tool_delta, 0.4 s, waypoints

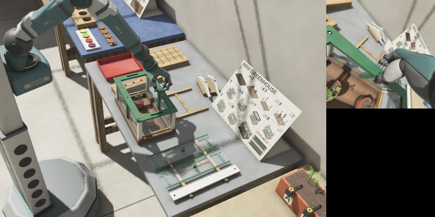R 34 1072 1298, -5 99 -16, 94 10 33, 25, tips 13 26 126, 24 65 124, 3 67 123. Base. Camera 1233, 3 68 73, 100 -5 0

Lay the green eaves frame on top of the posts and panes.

R500500500500499499516t500490499i500510501m500511501 B500500500
